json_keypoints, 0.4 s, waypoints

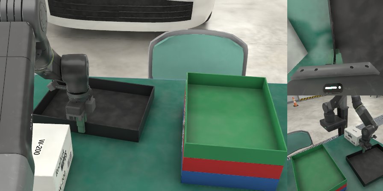R 72 622 24, 1 0 -100, 17 98 0, 4. Camera 293 -316 808, -2 82 -57, 100 4 2
{"arm": {"points": [71.1, 621.8, 144.5, 69.8, 609.9, 24.5, 73.9, 633.3, 24.5]}}

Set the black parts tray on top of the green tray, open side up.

{"arm": {"points": [76.3, 616.6, 291.4, 75.1, 609.1, 171.2, 79.8, 628.5, 171.6]}}
